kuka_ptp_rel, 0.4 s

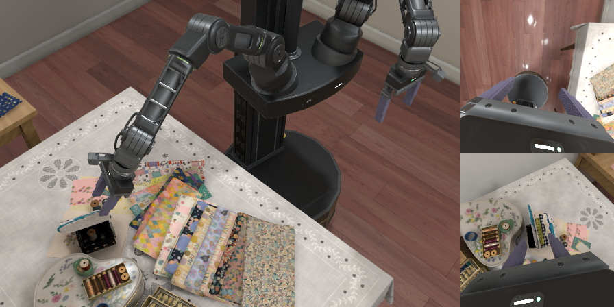R joints 73 27 6 70 -42 48 51, 186 -855 209, -21 -47 -86, -97 18 14, 53. L joints -52 31 -21 88 -6 74 35, 462 -33 318, 0 0 -100, 0 -100 0, 110. Torso joints 561. Camera 992 -997 1295, -52 37 -77, 58 81 0

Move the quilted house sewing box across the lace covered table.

R: PTP_REL {A1 0.12, A2 0.66, A3 -0.14, A4 -0.39, A5 -0.01, A6 -0.38, A7 -0.03}
